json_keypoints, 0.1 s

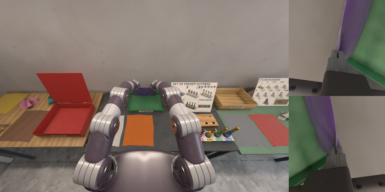R 734 -90 163, 64 0 -77, 77 1 64, 2. L 740 79 162, 64 1 -77, -77 1 -64, 2. Base. Head 0 48. Camera 25 0 838, 67 0 -75, 0 -100 0
{"right": {"points": [657.2, -89.8, 255.7, 725.3, -89.6, 156.3, 742.5, -89.4, 170.6]}, "left": {"points": [663.6, 78.4, 254.4, 731.4, 79.3, 154.7, 748.6, 79.1, 168.9]}, "base": [0.0, 0.0, 0.000], "head": [-0.001, 0.837]}

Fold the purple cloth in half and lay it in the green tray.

{"right": {"points": [657.0, -89.9, 253.0, 726.2, -89.7, 154.4, 742.6, -89.5, 168.2]}, "left": {"points": [662.9, 77.5, 251.5, 732.3, 78.4, 153.1, 747.6, 78.2, 166.0]}, "base": [0.1, 0.1, 0.000]}
